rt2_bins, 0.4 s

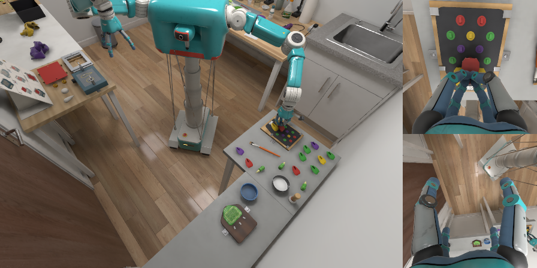R 411 -233 438, 0 0 -100, 0 100 0, 126, tips 0 -73 123, 72 0 123, 0 72 123, -72 0 123. L 391 627 63, 9 9 -99, 98 17 10, 1, tips 0 6 122, 6 0 123, 0 -8 124, -9 0 124. Base. Camera 1145 316 965, -54 -11 -83, -22 98 1

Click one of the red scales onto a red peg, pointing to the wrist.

0 128 128 128 128 128 128 0 128 128 128 128 128 128 128 128 128 128 128 128 128 128 120 133 127 132 254 128 128 128 129 128 128 128 128 128 128 128 128 128 128 128
